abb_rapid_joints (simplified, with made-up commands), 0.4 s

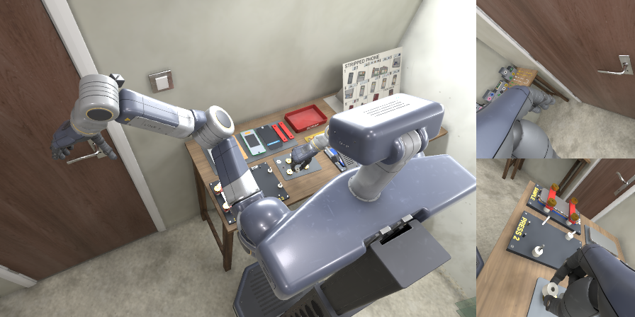R joints 72 23 -69 109 59 -99 -59, 372 -173 939, 0 0 -100, 24 97 0, 5, tips 15 33 124, 16 62 125, 7 43 64, -10 41 57, -21 40 52. L joints 5 112 51 73 -83 -100 -27, 423 528 1367, 0 0 -100, -59 -80 0, 96, tips 15 12 123, 21 -106 124, 4 -106 125, -13 -107 122, -28 -104 102. Torso joints 657. Base. Camera -111 399 1919, 52 -29 -80, -44 -90 4
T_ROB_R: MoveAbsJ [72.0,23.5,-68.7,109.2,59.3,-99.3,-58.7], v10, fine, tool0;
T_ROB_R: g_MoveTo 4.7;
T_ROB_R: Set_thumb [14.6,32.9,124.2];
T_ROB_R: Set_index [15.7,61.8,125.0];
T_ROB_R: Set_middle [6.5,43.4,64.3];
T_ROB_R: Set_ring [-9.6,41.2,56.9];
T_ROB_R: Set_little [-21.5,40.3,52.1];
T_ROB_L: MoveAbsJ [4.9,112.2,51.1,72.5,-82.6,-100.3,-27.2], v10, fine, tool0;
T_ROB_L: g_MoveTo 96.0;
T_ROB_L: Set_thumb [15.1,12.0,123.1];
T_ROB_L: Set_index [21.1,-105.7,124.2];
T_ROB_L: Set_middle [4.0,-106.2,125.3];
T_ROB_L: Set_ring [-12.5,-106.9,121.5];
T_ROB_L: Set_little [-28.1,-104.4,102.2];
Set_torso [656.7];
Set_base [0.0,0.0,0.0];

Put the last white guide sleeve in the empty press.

T_ROB_R: MoveAbsJ [60.0,18.6,-75.1,114.2,47.5,-90.8,-42.0], v300, fine, tool0;
T_ROB_R: g_MoveTo 0.0;
T_ROB_R: Set_thumb [15.8,43.7,121.4];
T_ROB_R: Set_index [17.1,51.9,121.8];
T_ROB_R: Set_middle [6.5,44.5,62.7];
T_ROB_R: Set_ring [-10.3,43.7,55.5];
T_ROB_R: Set_little [-21.8,42.0,50.6];
T_ROB_L: MoveAbsJ [5.0,112.2,51.1,72.5,-82.6,-100.3,-27.2], v10, fine, tool0;
